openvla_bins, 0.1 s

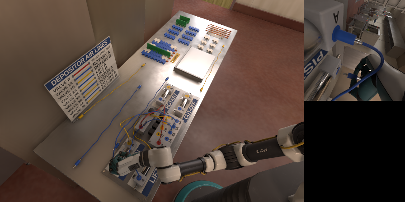R -167 246 728, -78 -23 58, -57 63 -52, 2, tips 17 34 106, 18 58 108, 7 45 64, -10 43 56, -22 42 51. Base. Camera 1688, 7 -58 -81

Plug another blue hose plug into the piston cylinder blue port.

128 128 128 128 128 128 0 128 128 128 128 128 128 128 128 128 128 128 128 128 128 128 128 128 128
